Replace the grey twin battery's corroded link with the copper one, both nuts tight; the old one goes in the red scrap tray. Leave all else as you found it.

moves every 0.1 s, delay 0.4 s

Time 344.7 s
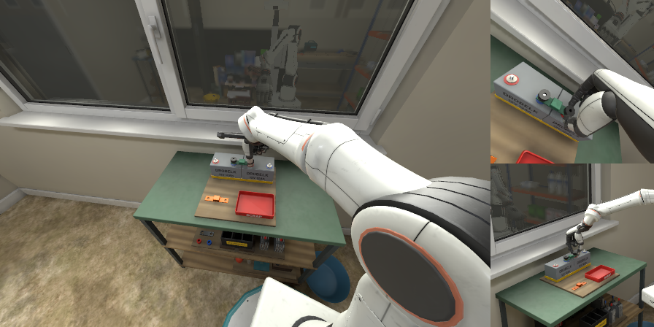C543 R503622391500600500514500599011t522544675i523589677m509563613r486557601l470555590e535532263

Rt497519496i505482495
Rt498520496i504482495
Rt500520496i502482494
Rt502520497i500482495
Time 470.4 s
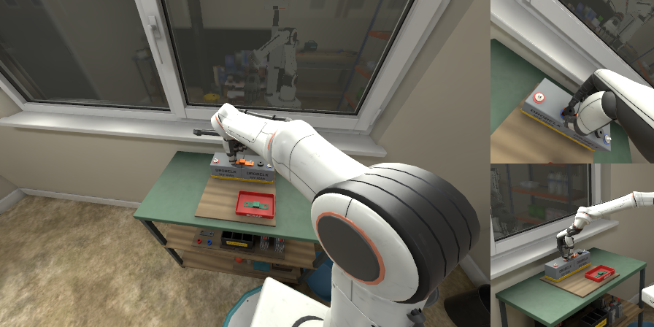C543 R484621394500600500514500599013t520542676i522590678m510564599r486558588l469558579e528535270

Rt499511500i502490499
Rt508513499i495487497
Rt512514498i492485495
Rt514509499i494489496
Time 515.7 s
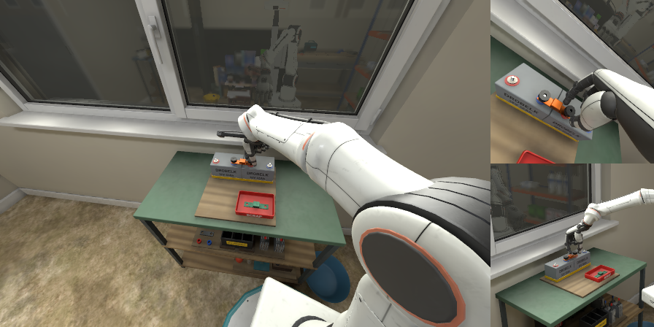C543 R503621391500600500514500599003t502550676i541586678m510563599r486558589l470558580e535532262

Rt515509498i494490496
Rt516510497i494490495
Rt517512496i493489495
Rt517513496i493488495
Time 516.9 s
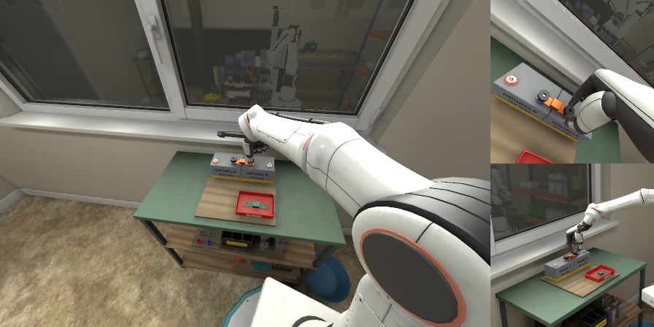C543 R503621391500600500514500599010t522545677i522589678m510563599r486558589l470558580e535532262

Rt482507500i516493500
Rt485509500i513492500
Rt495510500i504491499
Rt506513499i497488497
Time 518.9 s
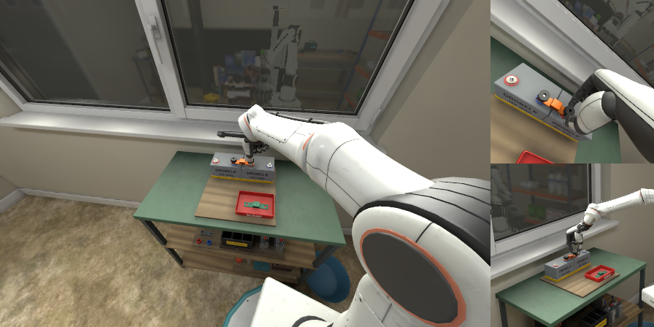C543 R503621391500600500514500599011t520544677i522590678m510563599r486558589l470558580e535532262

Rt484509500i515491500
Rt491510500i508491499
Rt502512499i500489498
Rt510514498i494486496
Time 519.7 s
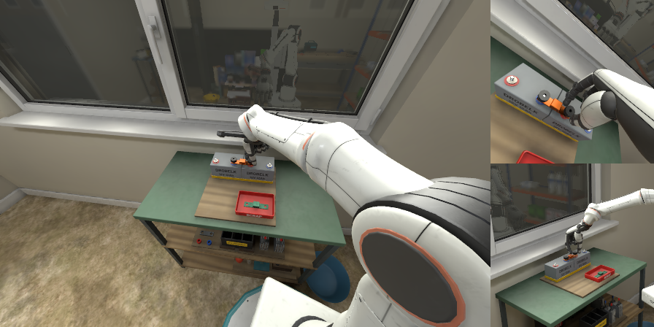C543 R503620391500600500514500599000t504552676i539583677m510563599r486558589l470558580e535532262

Rt515510497i493490495
Rt516512496i492489495
Rt516513496i493488495
Rt516515495i494487495
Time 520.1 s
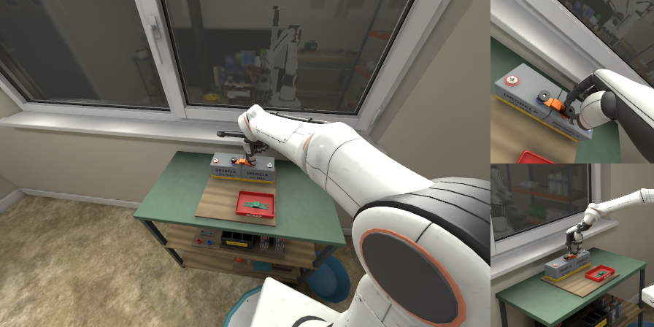C543 R503620391500600500514500599000t506551676i536583678m510563599r486558589l470558580e535532262

Ri496485495
Rt513518494
Rt504499499i498501499
Rt502496499i500504499
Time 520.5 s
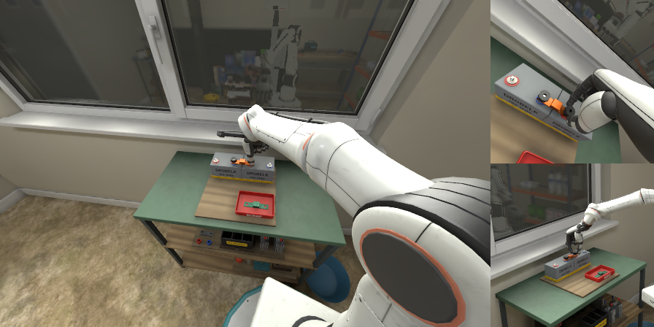C543 R503620391500600500514500599008t513546677i527588678m510563599r486558589l470558580e535532262

Rt498497500i501504500
Rt493499500i507501500
Rt486504500i513497500
Rt483508500i516492500
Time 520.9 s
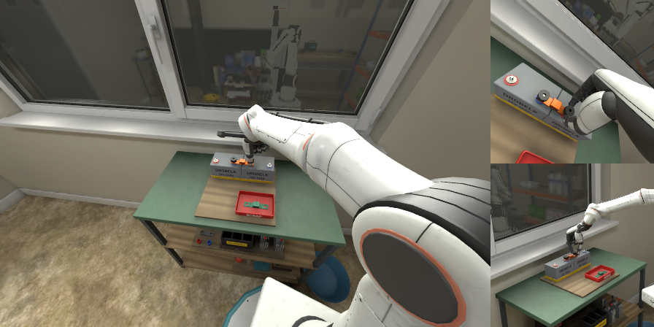C543 R503621391500600500514500599012t521544676i522591678m510563599r486558589l470558580e535532262

Rt488510500i512491500
Rt497511499i503490499
Rt507513498i495487497
Rt512515498i492484496
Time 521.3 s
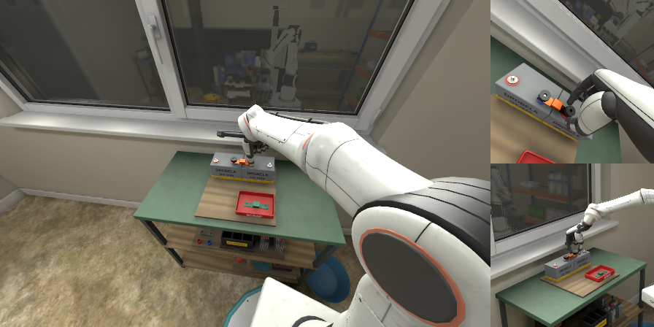C543 R503621391500600500514500599013t510543676i533592677m510563599r486558589l470558580e535532262

Rt514510499i494489497
Rt514509499
Rt515510498i495490495
Rt514511497i493490495
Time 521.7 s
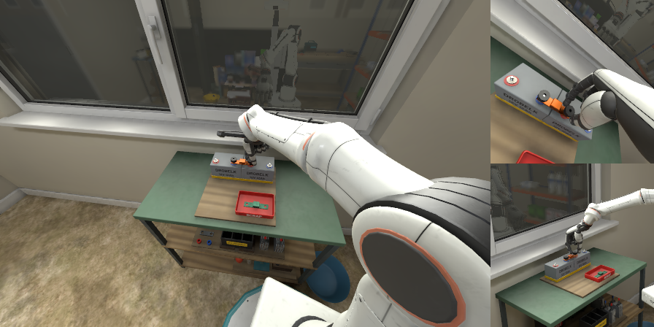C543 R503621391500600500514500599000t503553676i538582677m510563599r486558589l470558580e535532262

Rt515512496i493489495
Rt515513495i493488495
Rt515514495i494487495
Ri494486495
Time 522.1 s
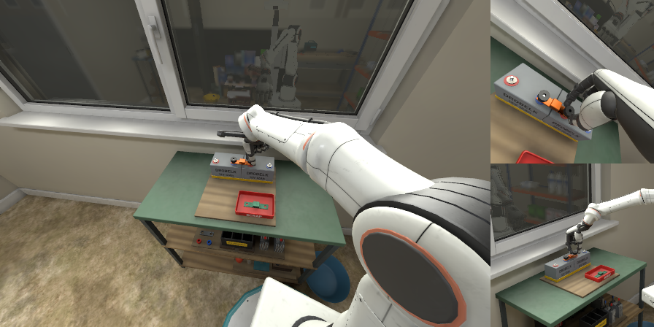C543 R503620391500600500514500599002t508550677i536584678m510563599r486558589l470558580e535532262

Rt511516495
Rt504499500i497501500
Rt502497500i499504500
Rt501496500i500505500
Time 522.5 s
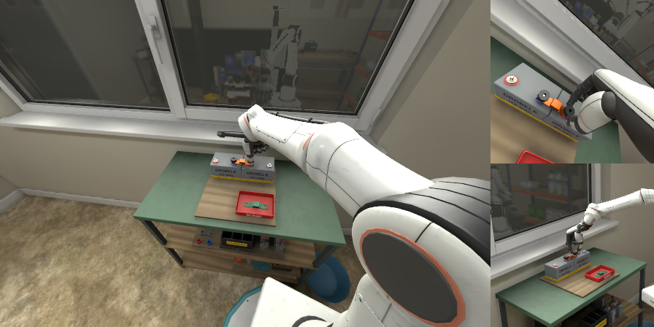C543 R503621391500600500514500599008t516546676i526588678m510563599r486558589l470558580e535532262

Rt496497499i504503499
Rt488501500i511499500
Rt484506500i516494500
Rt485509500i515491500
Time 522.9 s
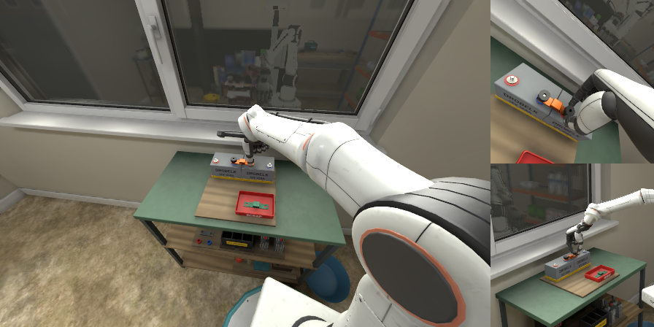C543 R503621391500600500514500599013t521543677i522592678m510563599r486558589l470558580e535532262

Rt494510499i507491499
Rt503512499i498489498
Rt511515498i493485496
Rt514510499i493488497
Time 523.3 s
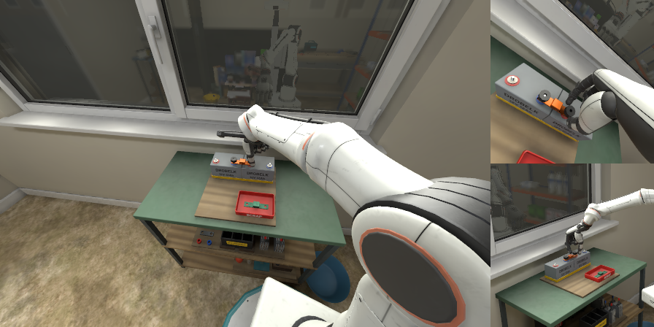C543 R503621391500600500514500599010t507545677i536590678m510563599r486558589l470558580e535532262

hold
Rt513509498i494490496
Rt514510497i494490495
Rt515511497i493490495
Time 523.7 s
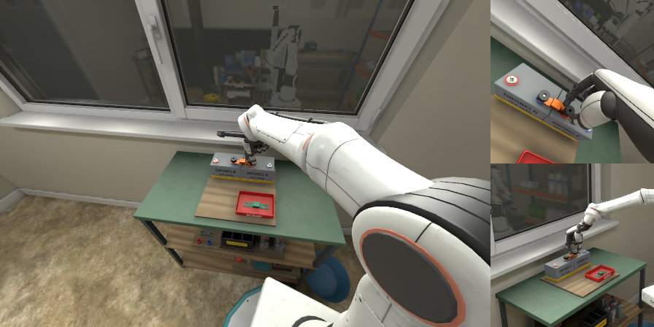C543 R503620391500600500514500599000t504553676i538581677m510563599r486558589l470558580e535532262

Rt516512496i493489495
Rt516513495i493488495
Rt515515495i494486495
Rt514516495i496485495
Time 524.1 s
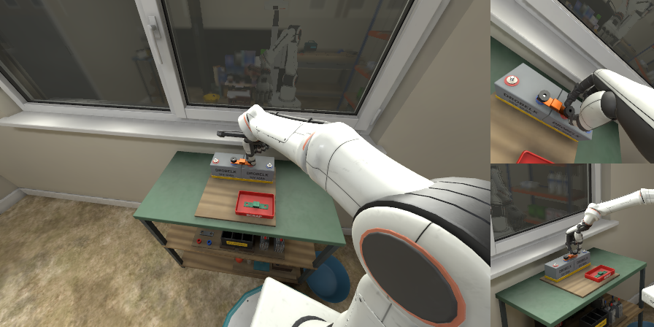C543 R503620391500600500514500599002t507550676i534584678m510563599r486558589l470558580e535532262

Rt506500500i496500500
Rt504498500i499502500
Rt502497500i500504500
Rt499498499i503503499
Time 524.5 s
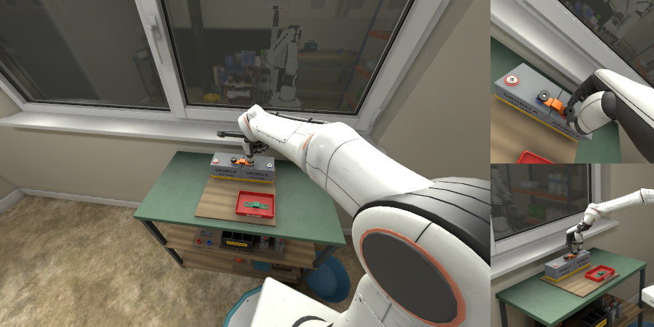C543 R503621391500600500514500599010t517545676i524589678m510563599r486558589l470558580e535532262

Rt491500499i508500499
Rt485504500i514496500
Rt483508500i515492500
Rt489509500i510491500
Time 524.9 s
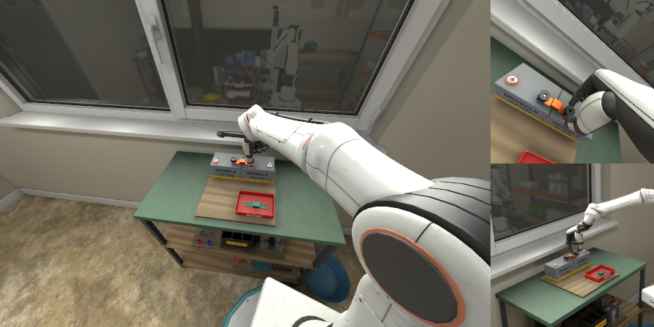C543 R503621391500600500514500599014t521542677i522593678m510563599r486558589l470558580e535532262

Rt500511499i502490499
Rt509514498i495486497
Rt512515498i492484496
Rt513510499i493489496
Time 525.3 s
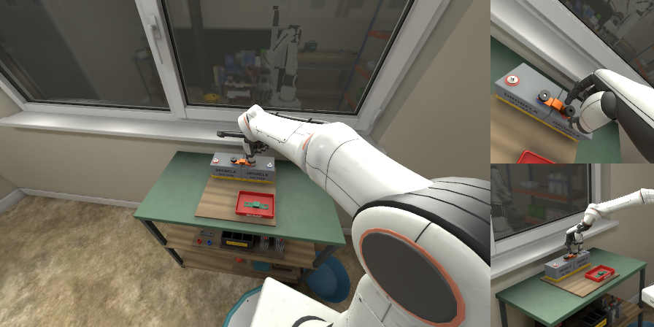C543 R503621391500600500514500599007t504547676i539588677m510563599r486558589l470558580e535532262

Rt514510499
Rt515510498i494490495
Rt516511497i494489495
Rt516511496i493489495
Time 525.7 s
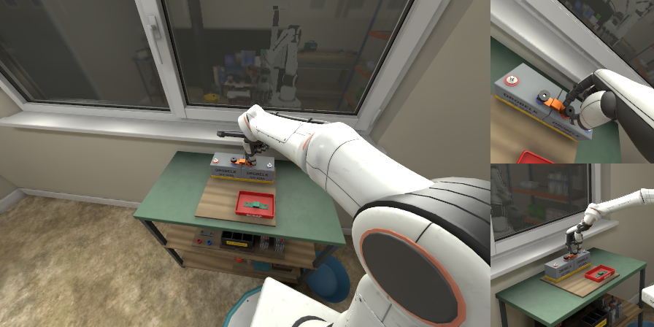C543 R503620391500600500514500599000t504552676i538582678m510563599r486558589l470558580e535532262

Rt517513496i493487495
Rt516515495i493486495
Rt513517495i495485495
Rt510517494
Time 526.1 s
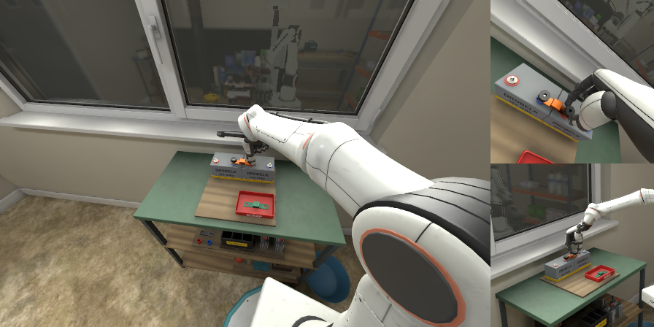C543 R503620391500600500514500599005t508549676i533586678m510563599r486558589l470558580e535532262

Rt502499499i498501500
Rt500496499i499504500
Ri501504500
Rt494498500i506502500
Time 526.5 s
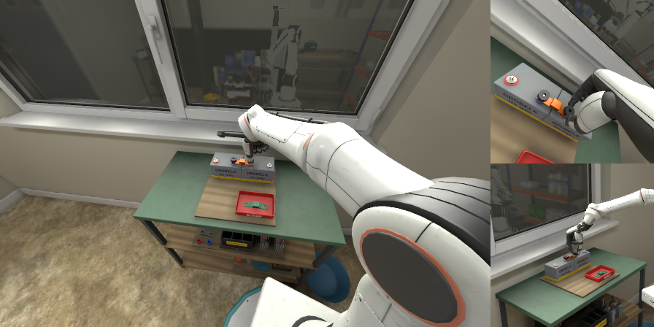C543 R503621391500600500514500599009t520546677i523589678m510563599r486558589l470558580e535532262

Rt487502500i513498500
Rt483507500i516494500
Rt485509500i513492500
Rt495510500i505491499
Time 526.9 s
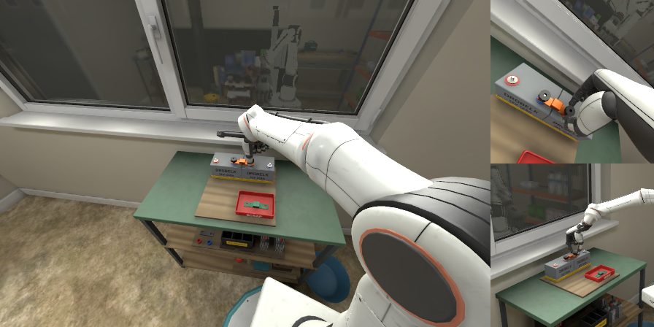C543 R503621391500600500514500599015t521542676i523593678m510563599r486558589l470558580e535532262

Rt506513499i497488497
Rt512515498i492484495
Rt514510499i494488497
Ri494490497
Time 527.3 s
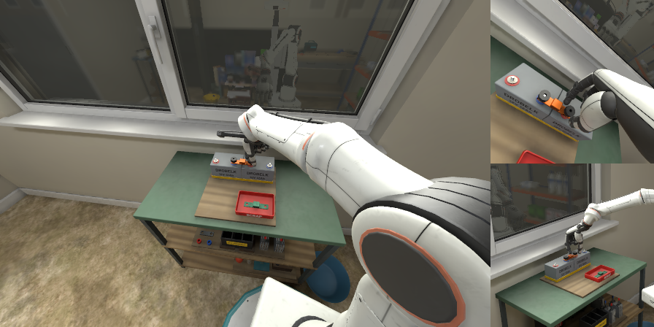C543 R503621391500600500514500599005t502549676i541587678m510563599r486558589l470558580e535532262

Rt514509498
Rt514510497i493490495
Rt515511496i493490495
Rt516512496i493489495
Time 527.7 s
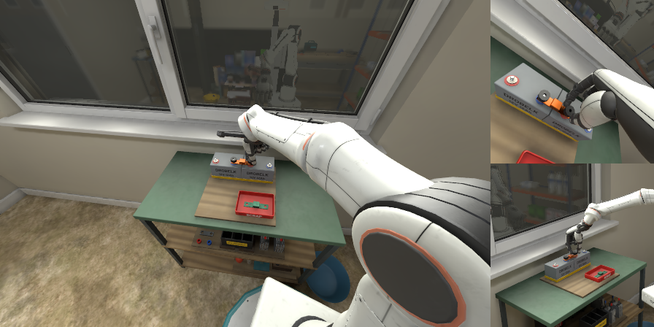C543 R503620391500600500514500599000t505553676i537582678m510563599r486558589l470558580e535532262

Rt515514495i493488495
Rt514515495
Rt512516494i496485495
Rt505500500i497501500
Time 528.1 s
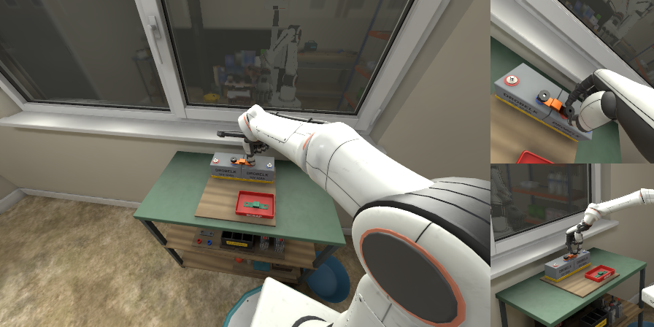C543 R503621391500600500514500599005t510548676i531586678m510563599r486558589l470558580e535532262

Rt503497500i498503500
Rt502496500i500505500
Rt498497500i504503500
Rt490500500i510500500
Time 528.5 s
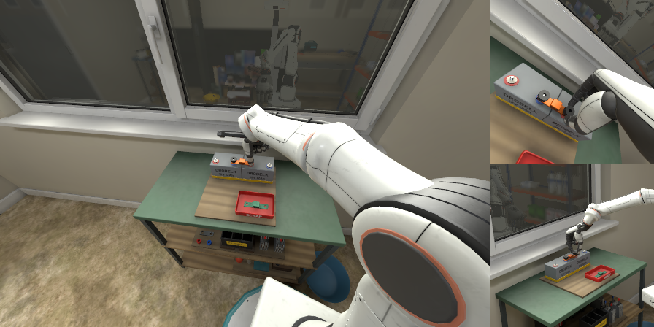C543 R503621391500600500514500599010t519545676i522589678m510563599r486558589l470558580e535532262

Rt483506500i515495500
Rt483509500i515491500
Rt491510499i508491499
Rt502512499i500489498
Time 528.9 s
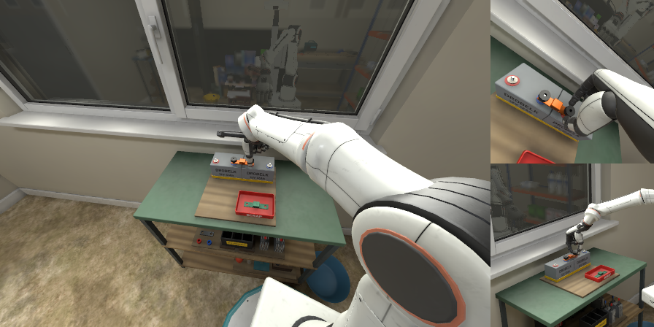C543 R503621391500600500514500599016t520541676i524594678m510563599r486558589l470558580e535532262

Rt511514498i494486496
Rt512515498i493485496
Rt513509499i494490497
Rt514509498i494490496
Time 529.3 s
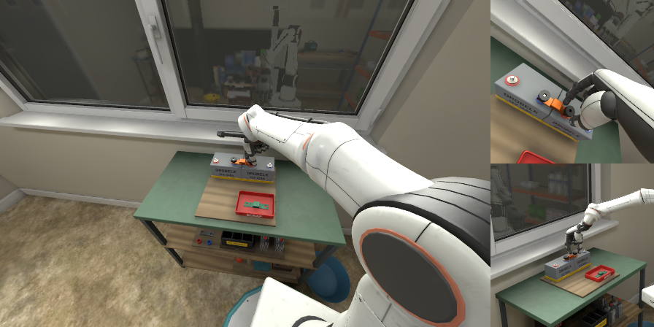C543 R503621391500600500514500599002t502551676i540585678m510563599r486558589l470558580e535532262

Rt515509498i494490496
Rt516510497i493490495
Rt517511496i493489495
Rt517513496i493488495
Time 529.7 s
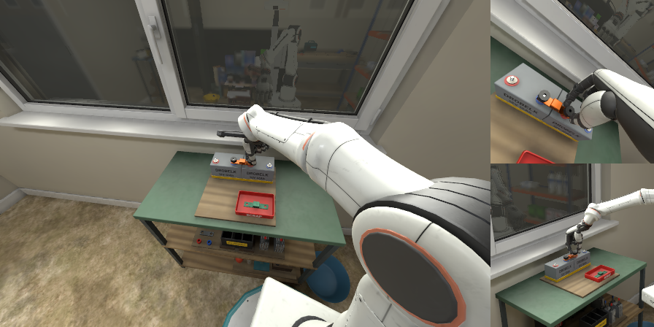C543 R503620391500600500514500599000t504553676i537582678m510563599r486558589l470558580e535532262

Rt516515495i494486495
Rt514517495i495485495
Rt512518494
Rt503499499i498501500
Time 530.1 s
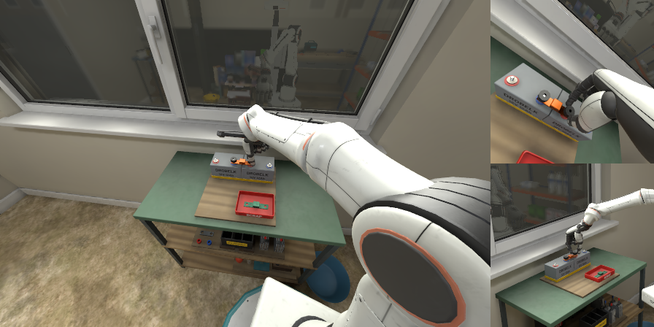C543 R503621391500600500514500599007t510547676i530587678m510563599r486558589l470558580e535532262

Rt500496499i500504500
Rt498496500i502504500
Rt492499500i507502500
Rt485503500i513497500
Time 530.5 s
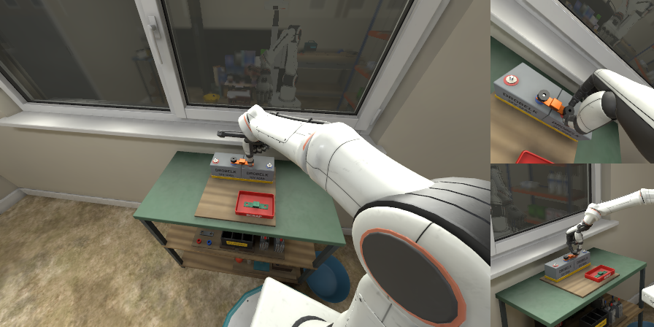C543 R504621391500600500514500599010t522545677i522589678m510563599r486558589l470558580e535532262

Rt483508500i516493500
Rt488510500i512491500
Rt497511500i503490499
Rt507513499i496487497
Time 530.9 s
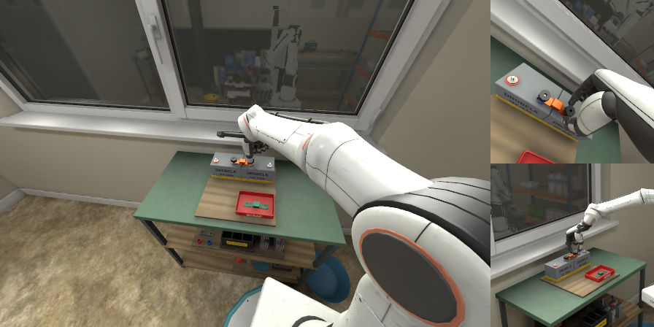C543 R503621391500600500514500599015t517542676i527593678m510563599r486558589l470558580e535532262

Rt512515498i492484495
Rt514509499i494490497
Rt514509498
Rt514509498i494490496
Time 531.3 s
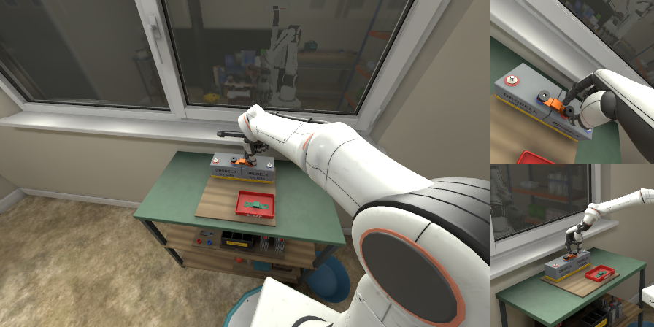C543 R503620391500600500514500599000t503552676i540583678m510563599r486558589l470558580e535532262

Rt514510497i494489495
Rt515511496i493489495
Rt515513495i493488494
Rt515514495i493487495
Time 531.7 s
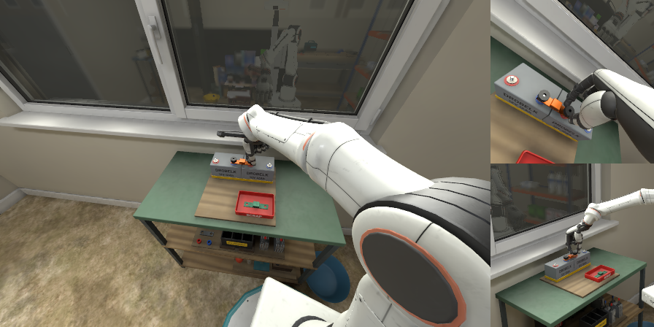C543 R503620391500600500514500599000t507551677i536583678m510563599r486558589l470558580e535532262

Rt514516495i495486495
hold
Rt504500500i497501500
Rt503497499i499504500
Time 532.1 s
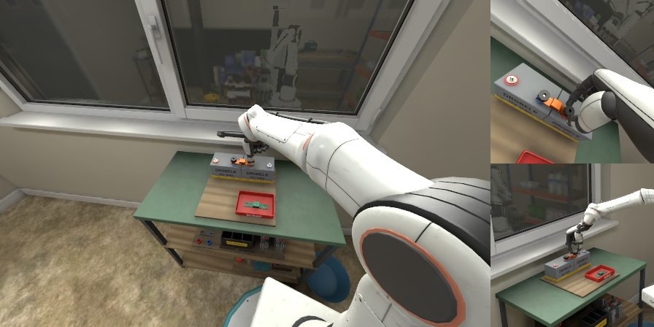C543 R503621391500600500514500599007t513547676i528587678m510563599r486558589l470558580e535532262

Rt502496499i500505500
Rt496497499i504503499
Rt488501500i511499500
Rt483506500i516494500
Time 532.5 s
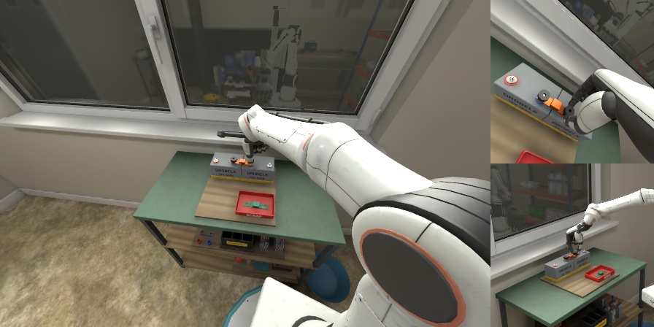C543 R503621391500600500514500599011t520544677i522590678m510563599r486558589l470558580e535532262

Rt484509500i514491500
Rt493510500i506491499
Rt504512499i498488498
Rt511515498i493485496
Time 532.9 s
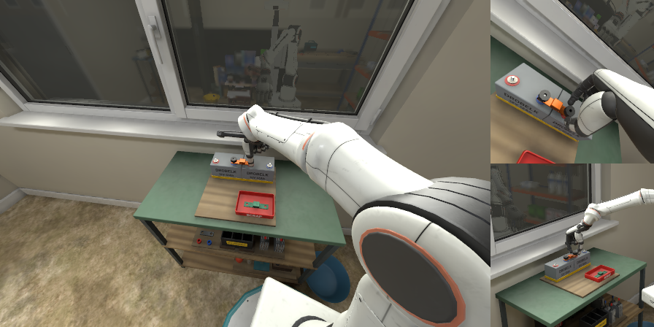C543 R503621391500600500514500599014t513542676i530593678m510563599r486558589l470558580e535532262

Rt514510499i494488497
hold
Rt514509498i495490496
Rt514510497i493490495
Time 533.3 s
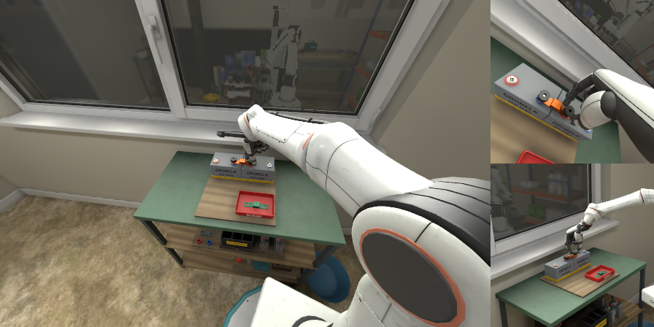C543 R503621391500600500514500599000t504553676i539582677m510563599r486558589l470558580e535532262

Rt515510497i492490495
Rt516512496i492489495
Rt516513496i493488495
Rt516515495i495486495
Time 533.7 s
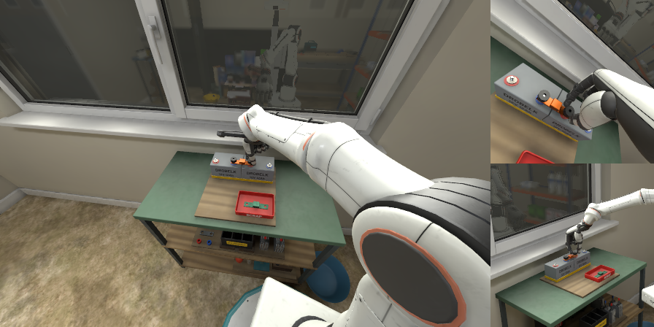C543 R503620391500600500514500599000t506552676i536583678m510563599r486558589l470558580e535532262

Ri496485495
Rt506500500i496500500
Rt503499500i498502500
Rt501496499i500504500
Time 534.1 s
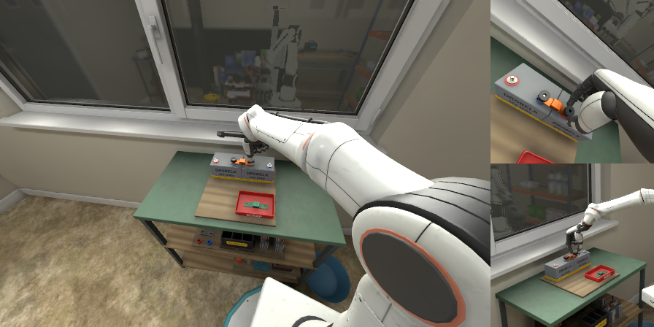C543 R503621391500600500514500599009t513546676i526589678m510563599r486558589l470558580e535532262

Rt499497499i503502499
Rt492500499i509500499
Rt485505500i515496500
Rt483509500i516492500
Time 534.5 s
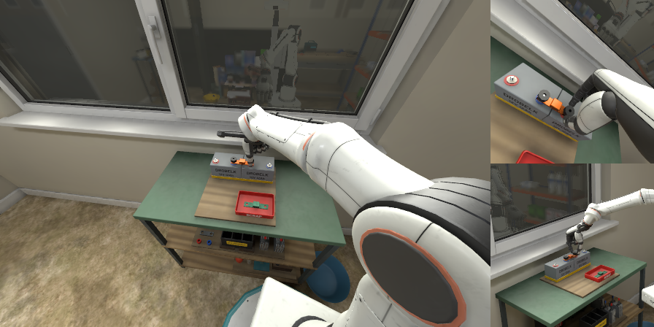C543 R503621391500600500514500599013t520543677i521592678m510563599r486558589l470558580e535532262

Rt489509500i510491500
Rt499511500i501490499
Rt509514499i494486497
Rt512515498i492484496
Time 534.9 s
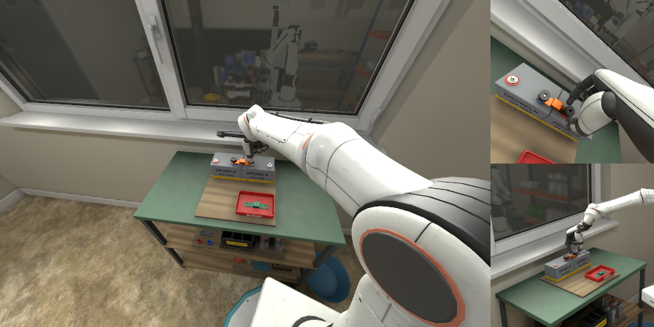C543 R503621391500600500514500599012t509544676i534591678m510563599r486558589l470558580e535532262

Rt514510499i494489497
Rt514509498i494490496
Rt515509497i494490495
Rt515511497i494489495
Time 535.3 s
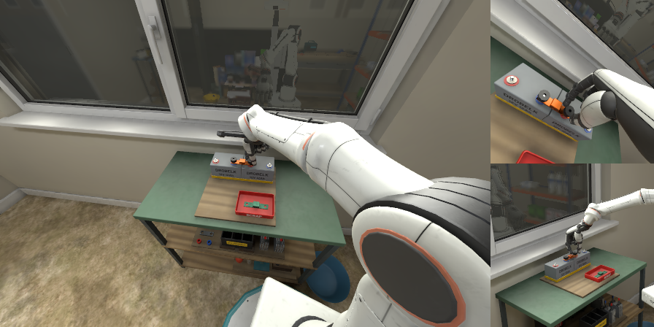C543 R503620391500600500514500599000t503553676i538582678m510563599r486558589l470558580e535532262

Rt514512496i493489495
Rt514513496i493488495
Rt514515495i494487495
Rt513516495i496485495
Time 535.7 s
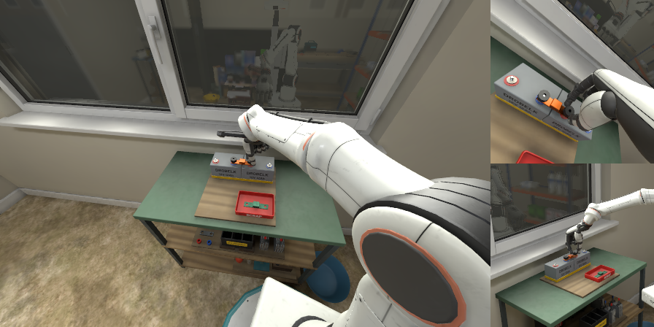C543 R503620391500600500514500599003t508550676i534585678m510563599r486558589l470558580e535532262

Ri498485495
Rt505514495i499487496
Rt502504497i499496498
Rt501496499i499504500
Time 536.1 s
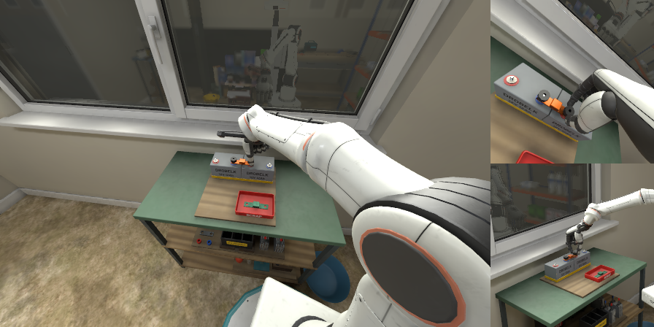C543 R503621391500600500514500599008t517546677i526588678m510563599r486558589l470558580e535532262

Rt502496500i500505500
hold
hold
hold
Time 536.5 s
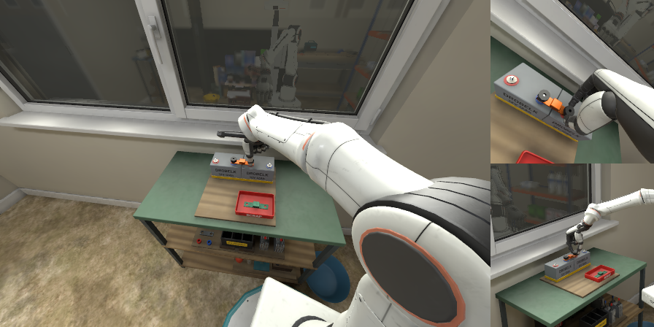C543 R503621391500600500514500599010t520545676i522589677m510563599r486558589l470558580e535532262

hold
Ri500499500m500499502r500500501
Rt500498500i499499500m499498506r500499504l500499502
Rr500498504
Rt500503500i499498500m499500504r500499504l500498504
R501501499i500496500
R501502500
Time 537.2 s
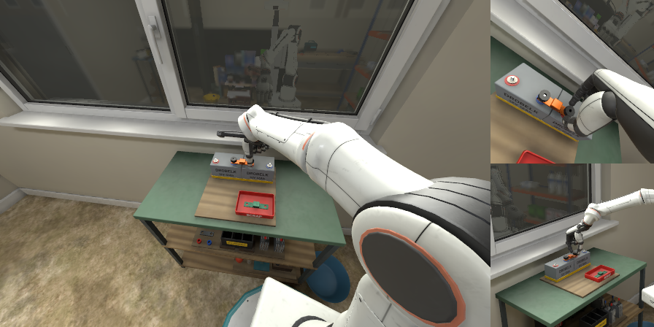C543 R503621391500600500514500599016t521541676i522594678m510563599r486558589l470558580e535532262

Rt500503500i500496500m500500501
Rt500498500i500496500
Rt500499500i500499500
Rt501505499i501495498m500500498r500500498l501500498
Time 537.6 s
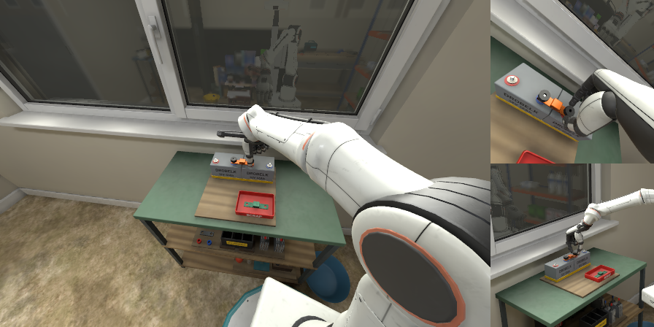C543 R503621391500600500514500599013t521543676i521592678m509562605r486557594l470556584e535532262

Rt501511498i502489497m500499495r500500496l501500496
Rt501514497i502486496r500500496
Rm500500495r500500496l501501496
Rt501513496i502486496m500500495r500500496l501501496
Rr499500496
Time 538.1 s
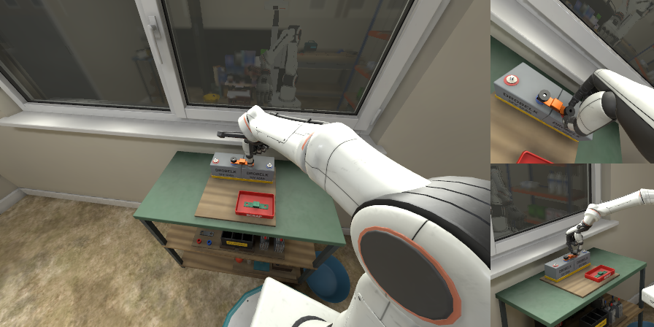C543 R503621391500600500514500599011t521543676i522590678m509562605r486557594l470556584e535532263

R500499498m500500496r499501496l500501497
Rm500500496r500501496l500501497
hold
Rm500500496r500501496l500501497
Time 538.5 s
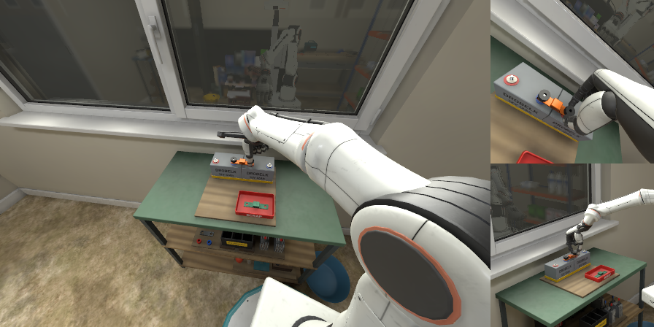C543 R503621391500600500514500599009t522545676i522588678m509562599r486557588l470557579e535532263

Rt501516496i502484496m500500501r500500501l500500499
Rt501505498i501495498m500500503r500499503l500499502
Rt500495500i500505500m500500505r500499505l501499504
R500499499t497495500i503504500m500500505r500500504l501499504
